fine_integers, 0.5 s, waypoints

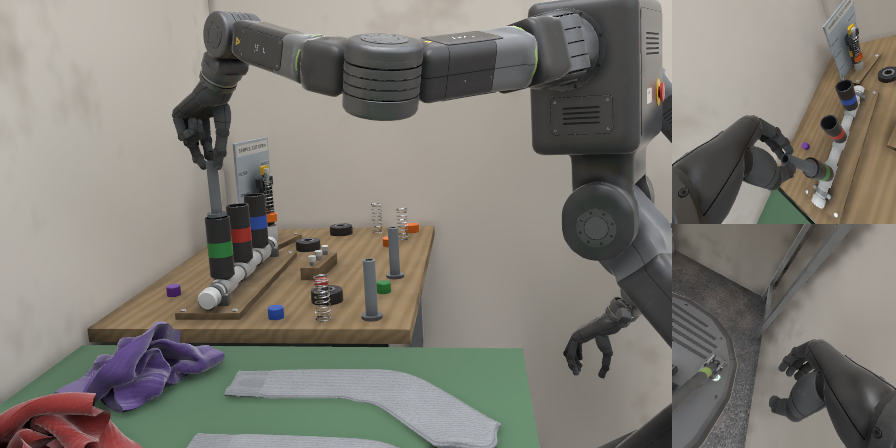R 59 -280 477, 0 0 -100, 100 0 0, 40, tips 15 20 124, 21 74 126, 4 75 125, -12 75 122, -28 77 109. L 524 406 1047, 1 2 -100, -96 27 -1, 11, tips 16 -33 124, 24 -59 125, 6 -59 125, -10 -43 56, -22 -41 51. Base. Camera -281 1353 1180, 51 -84 -20, -86 -51 -6
5934,-28035,47714,22194,22204,50,3961,1498,1982,12440,2099,7435,12559,406,7451,12531,-1243,7489,12175,-2766,7693,10923,52377,40647,104707,-18844,24872,94,1115,1551,-3299,12425,2371,-5897,12510,569,-5932,12518,-997,-4285,5584,-2170,-4145,5110,0,0,0

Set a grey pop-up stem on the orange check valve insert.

5922,-28017,47713,22206,22211,53,3972,1508,1952,12445,2096,7452,12561,406,7446,12535,-1245,7473,12172,-2759,7679,10923,52437,40634,98605,-18841,24873,85,0,1633,-4228,12137,2296,-5458,12365,550,-5381,12268,-1028,-4229,5598,-2102,-4063,5200,-11,1,-1
